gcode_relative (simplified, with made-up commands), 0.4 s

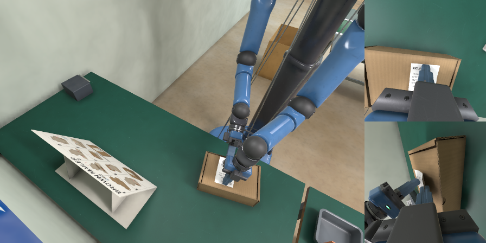R 528 205 100, 66 56 -50, -38 -33 -87, 0. L 595 265 91, 25 -2 -97, 62 -77 18, 0. Base. Camera 943 407 841, -38 -51 -78, -84 54 5

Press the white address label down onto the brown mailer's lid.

T1 G91 G1 X-25.3 Y-30.7 Z3.6 A0.0 B0.0 C0.0 S12.2
T2 G91 G1 X0.1 Y0.0 Z4.7
